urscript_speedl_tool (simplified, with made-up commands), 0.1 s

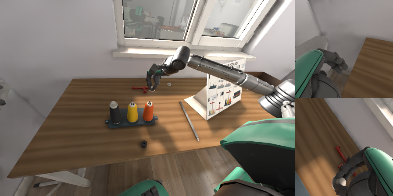R 53 320 417, -1 100 1, -58 -1 81, 9, tips 16 33 124, 23 55 125, 7 59 126, -10 42 56, -22 42 51. L -399 217 198, 29 88 38, 78 1 -63, 58, tips 15 -10 125, 24 -83 126, 6 -83 126, -10 -40 66, -22 -40 59. Base. Head -28 34. Camera 474, 6 69 72, 100 -9 0

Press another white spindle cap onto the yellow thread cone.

right: speedl(in_tool([0.215, -0.039, -0.072, 0.05, 0.04, -0.49]), a=5)
right: rq_move(255)
right: set_thumb([-0.011, -0.020, 0.005])
right: set_index([0.009, 0.014, 0.005])
right: set_middle([0.000, 0.000, 0.000])
right: set_ring([0.000, 0.000, 0.000])
right: set_little([0.000, 0.000, 0.000])
left: speedl(in_tool([0.000, 0.000, 0.000, 0.00, 0.00, 0.00]), a=5)
left: rq_move(100)
left: set_thumb([0.000, 0.000, 0.000])
left: set_index([0.000, 0.000, 0.000])
left: set_middle([0.000, 0.000, 0.000])
left: set_ring([0.000, 0.000, 0.000])
left: set_little([0.000, 0.000, 0.000])
set_base([0.000, 0.000, 0.00])
set_head([0.00, 0.00])
